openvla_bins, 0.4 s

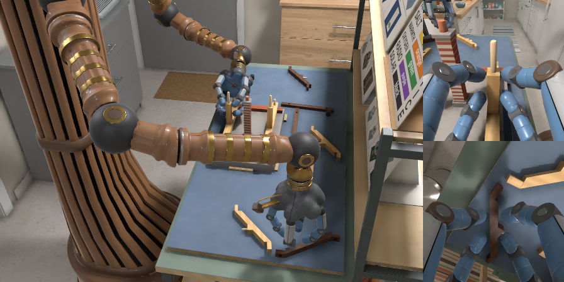R 217 243 1251, 5 79 61, 40 -58 71, 37, tips 0 -28 179, 28 0 179, 0 29 179, -28 0 179. L 62 -116 1651, -18 74 -65, -75 -53 -39, 37, tips 0 29 179, 28 0 179, 0 -28 179, -28 0 179. Base. Camera 1052, -5 -79 -61

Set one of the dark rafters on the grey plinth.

130 156 150 128 128 128 49 128 128 128 128 128 128 128 128 128 128 128 128 128 128 128 128 128 128 48 128 128 128 128 128 128 128 128 128 128 128 128 128 128 128
